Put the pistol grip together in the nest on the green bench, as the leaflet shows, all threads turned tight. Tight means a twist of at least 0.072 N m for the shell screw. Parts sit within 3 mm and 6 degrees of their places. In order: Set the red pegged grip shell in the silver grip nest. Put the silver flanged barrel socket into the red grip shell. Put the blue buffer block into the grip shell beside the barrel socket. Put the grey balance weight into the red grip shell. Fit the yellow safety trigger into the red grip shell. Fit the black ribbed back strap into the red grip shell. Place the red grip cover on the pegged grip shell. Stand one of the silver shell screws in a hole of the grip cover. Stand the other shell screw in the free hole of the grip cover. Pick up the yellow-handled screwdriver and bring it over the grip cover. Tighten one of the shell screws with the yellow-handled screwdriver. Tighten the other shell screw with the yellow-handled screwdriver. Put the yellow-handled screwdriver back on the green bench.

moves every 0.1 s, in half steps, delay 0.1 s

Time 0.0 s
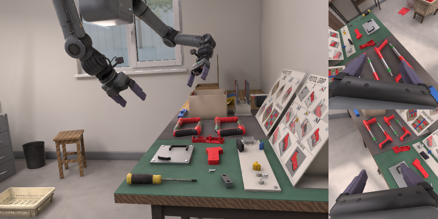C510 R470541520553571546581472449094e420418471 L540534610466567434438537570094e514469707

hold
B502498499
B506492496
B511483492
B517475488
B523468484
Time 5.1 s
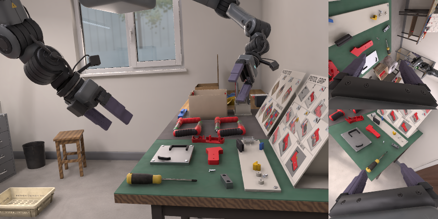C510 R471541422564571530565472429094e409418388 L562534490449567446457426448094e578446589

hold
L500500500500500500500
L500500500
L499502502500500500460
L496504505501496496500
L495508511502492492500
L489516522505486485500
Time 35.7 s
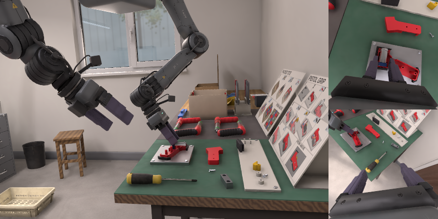C510 R472542422564571530564472428094e409419388 L508580507555583489481499402031e536490562

R574512510507518504500 L538440512
R592516513509524505500 L567438520499500498500
R600516516511526505500 L586448526499500496500
R600514514511526505500 L594458528
R601516512511528503500 L598466530501500496500
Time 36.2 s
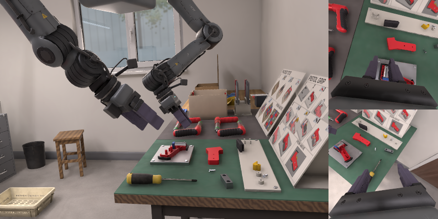C510 R495545425566571522549481415078e407432391 L524565512556582488481499402031e552480566

R602518514511528503500 L601472531499500496500
R600518514510526503500 L600474530499500496500
R598522513510526503500 L601476531499500496500
R595532512510526501500 L601478531499500496500e517466576
R590542513510524501500 L601478533499500496500
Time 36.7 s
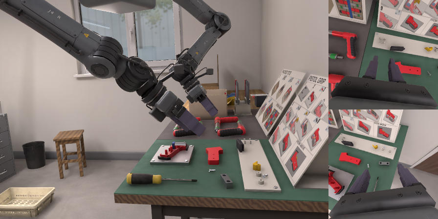C510 R522551428569571512525492404078e413456399 L552558520559580488481499402031e565468584

R582556512510522501500 L599478532499500496500
R569570508508518500500 L600478528499500496500
R551580505504514499500 L598478530499500496500
R528582504502510501500 L589480529
R511574503 L577484523499500498500
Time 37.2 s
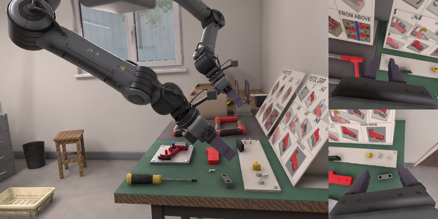C510 R541569431570571506508500400078e428478413 L579551529562578488481500402031e564460607

R502554499 L556488517499500498500
R499536498500500500500 L535492509
R499518498 L519496506
R500506500
hold
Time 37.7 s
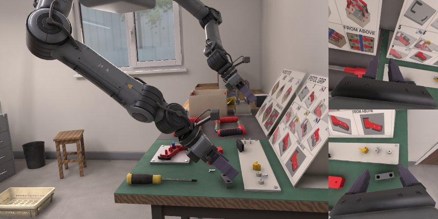C510 R543580431570571505507500400078e434484419 L591549532563577487481500402031e562457614

hold
hold
R498510499
R498520501
R499520504
R499516502
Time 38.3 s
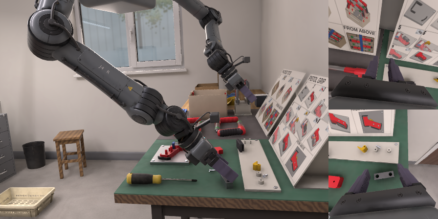C510 R542583431570571505507500400078e435485420 L590549532563577487481500402031e562457615

R498510499
hold
hold
R500500500500500500476
hold
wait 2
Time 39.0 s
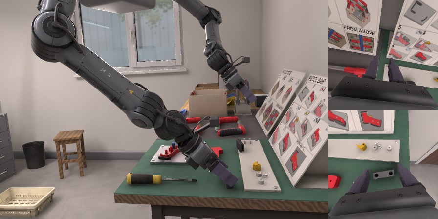C510 R542585431570571505507500400078e436486421 L590549532563577487481500402031e562457614

hold
hold
R500498500
R500484500500500500493
R499466502500500500504
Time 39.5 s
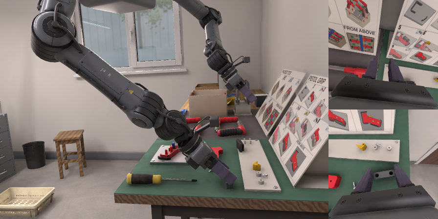C510 R542585431570571505507500400059e436486421 L590549532563577487481500402031e562457614

R497438503
R493418510500502500500
R480420532500510500500
R464436556501516498500e442492512
R452458575501520498500
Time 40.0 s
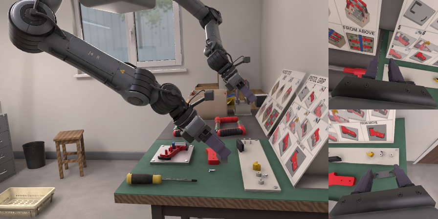C510 R539566436570571501502500400059e427480415 L591549532563577487481500402031e562457615

R447476580500522500500
R446488582500524500500
R444494581500524500500
R443498585498524499500
R444502583498524499500
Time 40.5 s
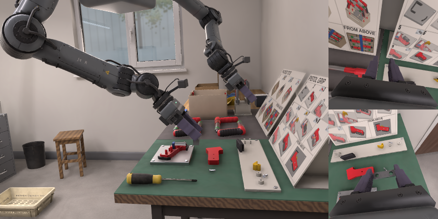C510 R523561458569571487481500402059e414484428 L590549532563577487481500402031e562457615

R444504583500524500500
R444508581500524500500
R445516579498522499500
R448526574498520499500
R462538555500516500500
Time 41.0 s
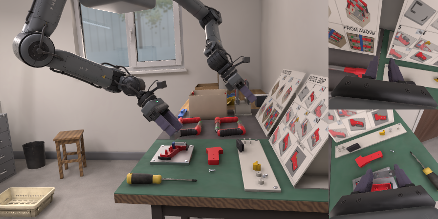C510 R508564481565571472460500408059e408489454 L590549532563577488481500402031e562457614

R478544533500510500500
R492536514
R497524503
R501512498
hold
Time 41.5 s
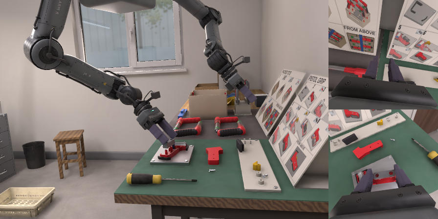C510 R503573488563571467454499411059e410491466 L590549532563577487481500402031e562457614

R500500500
hold
hold
R498502501501502498500
R495504503
R497508503501500498500
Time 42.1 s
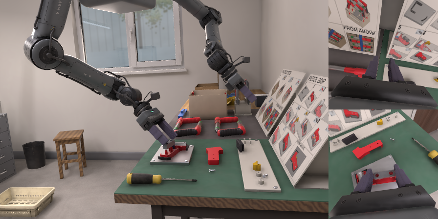C510 R503574488563570467454500411059e410491466 L590549532563577487481500402031e562457614

R499510502
R500514500
R500518500
R500520500
R500520500
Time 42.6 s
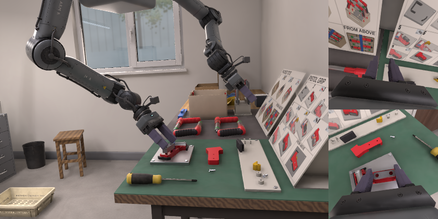C510 R503577488563570467454501411059e411491467 L590549532563577487481500402031e562457614

R500518500
R500514500
R500508500
hold
hold
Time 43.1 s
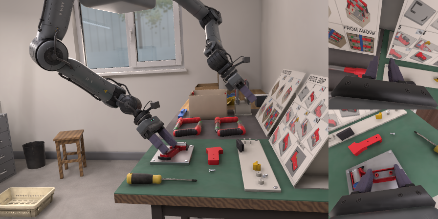C510 R503581488563570467454500411059e413492468 L590549532563577487481500402031e562457614

R500500500500500500510
R500500500500500500509
hold
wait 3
R500492500
R500478500
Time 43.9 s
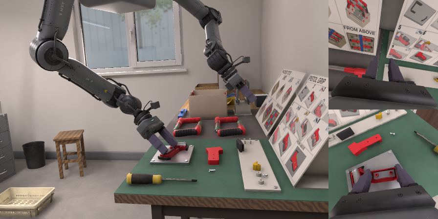C510 R503581488563570467454500411068e413492468 L590549532563577487481500402031e562457614

R503456490500496500500
R510434474500490500500
R518424453500482500500
R525428439500476500500
R530434430500472500500
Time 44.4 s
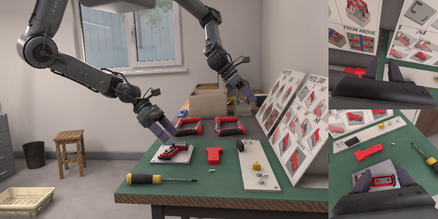C510 R505568483565570472461501408068e408489457 L590549532563577487481500402031e562457615

R530438428500470500500
R531440424500470500500
R529442423500470500500
R529444423500468500500
R529444425500468500500
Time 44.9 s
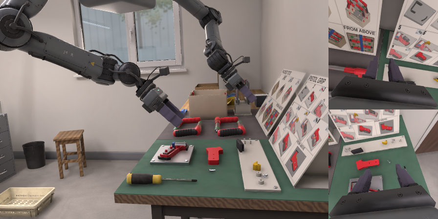C510 R513550462570571491487500401068e406477424 L590549532563577487481500402031e562457615

R527450433500472500500
R521460444502478501500
R515470458502482501500
R510480474500488500500
R506490487500494500500
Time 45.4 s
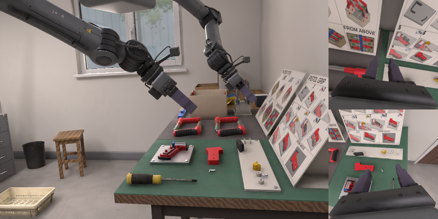C510 R519538445570571508512500401068e411457400 L590549532563577487481500402031e562457614

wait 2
R500500500
hold
B500500497
B499498488
B498497476
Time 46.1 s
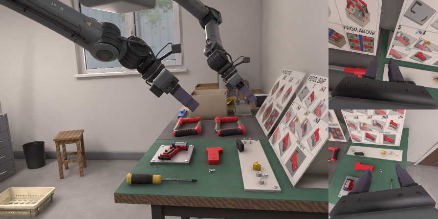C510 R520536443570571510514500401068e411455399 L590549532563577487481500402031e562457614

B496495463
B495494451
B494493442
B494492435
B493491430
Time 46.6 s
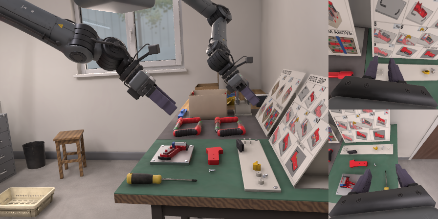C510 R503536434570571499498500400068e389455407 L587549511560577478466500406031e572457597

B493490426
B493490426
B493491428
B493492432
B493492437
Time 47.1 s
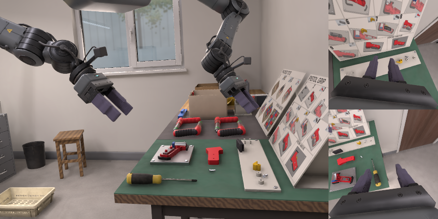C510 R471536424567571480471500404068e354455430 L572549475552577462441500419031e581457561

B494493445
B496495456
B497496467
B498497479
hold
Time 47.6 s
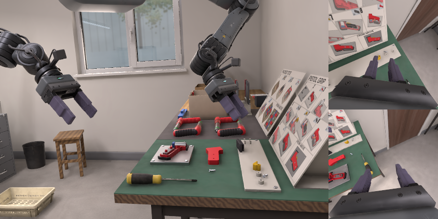C510 R447536424562571467453500412068e333455451 L556549453543577453427500432031e582457536

hold
hold
hold
hold
hold
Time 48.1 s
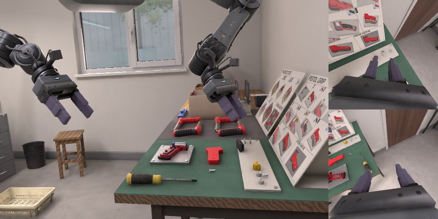C510 R445536424562571466452500412068e332455453 L555549452543577452426500433031e582457535

hold
R500504500 L500504500
R500516500e500516500 L500516500e500516500
R500534500e500534500 L500534500e500534500
R499546502e500544500 L498546501e498544499
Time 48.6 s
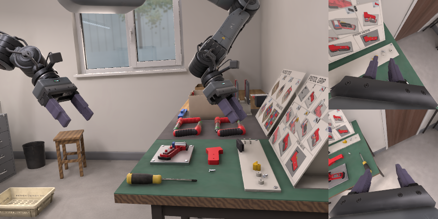C510 R445539424562571466452500412068e332456453 L555552452543577452426500433031e582458534

R500548500e501546502 L500548500e499544498
R501548498e501546502 L500548500e499542498
R500542500e500540500 L500542500e500540500
R499534502e499534498 L500534500e501538502
R500522500e497528497 L500522500e505532506
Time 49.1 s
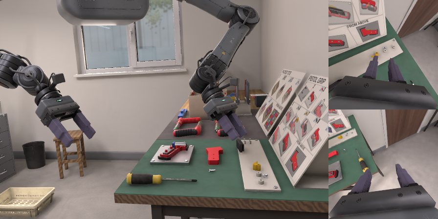C510 R445552424562571466452500412068e332469454 L555564452543577452426500433031e581470534

hold
hold
hold
hold
hold
L502502501502494501511
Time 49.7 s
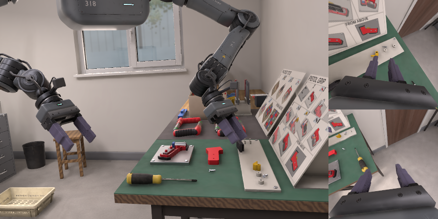C510 R445554424562571466452500413068e332472453 L555566452543577452426500433031e582474535

L504502499501488502500
L507502498503480503500
L509504498505470504500
L511504499505464506500
R498500499 L513504500505464506500
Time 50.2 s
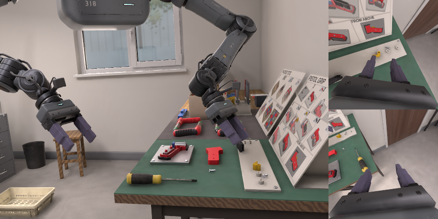C510 R445554424562571466452500413068e332472453 L557567452548579461437500423042e578480537

L515504500505464506500
L513502500502464507500
L511502499502464507500
L513502498502464507500
L513504498502464507500
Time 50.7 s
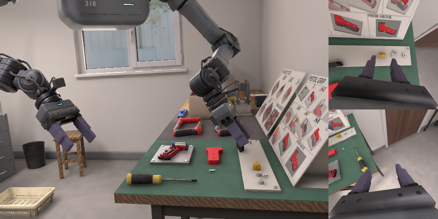C510 R445554424562571466452500413068e332472453 L560568452552583482467500406042e563496542

L511504499502464507500
L509502498500464506500
L509502498500464506500
L509502498500464506500
L507504498500464506500
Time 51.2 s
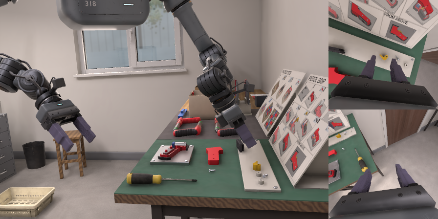C510 R445554424562571466452500413068e332472453 L563569452549587501501500400042e550505539

L507504496498464506500
L509504497498464508500
L509504497498464508500
L507506498498464506500
L507508496496464505500
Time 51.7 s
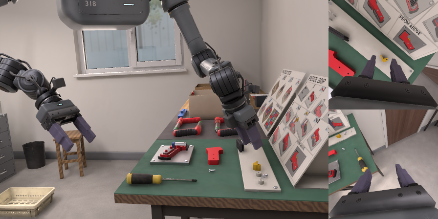C510 R445554424562571466452500413068e332472453 L565570451540591515536500407042e541509532

L507510496496464507500
L506512495496464507500
L506516495496466505500
L506524495497472503500
L505530497497480503500
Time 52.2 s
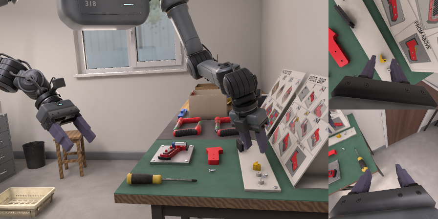C510 R445554424562571466452500413068e332472453 L567573450527593524565501424042e536510525

L502528501498490501500
L500522500
L500512500
L501504498
hold
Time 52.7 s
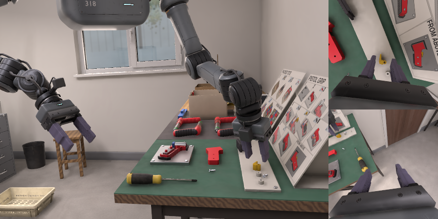C510 R445554424562571466452500413068e332472453 L567580450523594525572500431042e535510522

hold
L499512502
L499526502
L500528500
L500520500
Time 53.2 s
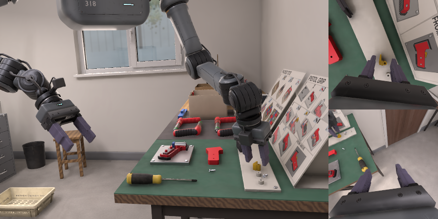C510 R445554424562571466452500413068e332472453 L567584450524594525572500431042e535510522

L500512500
hold
hold
L500498500498500499476
hold
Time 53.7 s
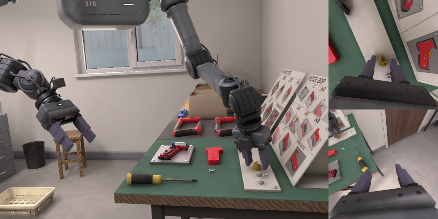C510 R445554424562571466452500413068e332472453 L567586450524594525572500431042e535509521

hold
hold
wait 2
L500498500500500500493
L500484500500500500504
L498468501502504501500
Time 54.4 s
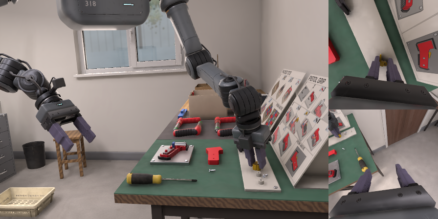C510 R445554424562571466452500413068e332472453 L567585450524594524572499431023e535510522

L492450506502514501500
L486440512500524500500
L482450520500530500500
L481466521500534500500
L480476519500538500500
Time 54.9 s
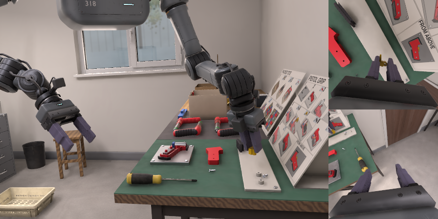C510 R445554424562571466452500412068e332472453 L565573452527594520560499420023e535511530

L478482518502538501500
L478486518502536501500
L478488518500536500500
L478490518500536500500
L478492518500536500500
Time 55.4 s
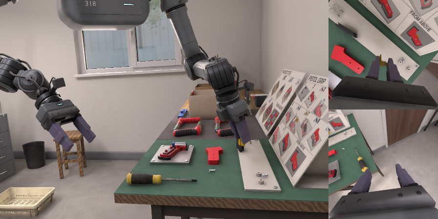C510 R445554423562571466452500412068e332472453 L559567457533594509528500404023e535512542

L478494518500536500500
L478496518500536500500
L478496518500536500500
L476496518499536502500
L476498518499536502500
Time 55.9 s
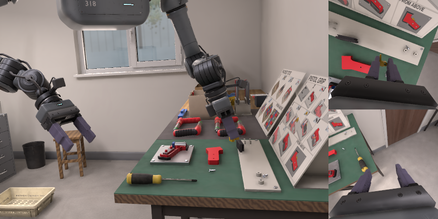C510 R445554424562571466452500412068e332472453 L552566462534594498493500400023e536510553

L476498518500536500500
L476498518500538500500
L478498518500538500500
L477500520500536500500
L475500520500536500500
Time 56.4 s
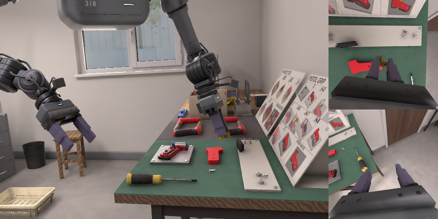C510 R445554424562571466452500412068e332472453 L545565468531594486458500409023e539507563

L474500517500536500500e518480530
L476500518502536501500e516482530
L473502521499536502500
L475500520500536500500
L477500520500536500500
